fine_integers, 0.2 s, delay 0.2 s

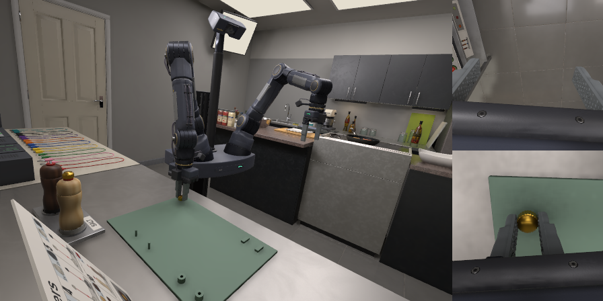R 296 -367 895, 0 0 -100, 97 25 0, 24. L 483 167 1139, 0 0 -100, 0 100 0, 110. Base. Camera 968 -784 1291, -71 66 -25, 65 75 11
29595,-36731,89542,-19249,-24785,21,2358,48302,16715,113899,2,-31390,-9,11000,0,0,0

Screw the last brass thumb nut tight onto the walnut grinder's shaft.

26740,-44445,93852,-16404,-26742,8,1359,48265,16719,113924,2,-31392,5,11000,-6,-11,-2
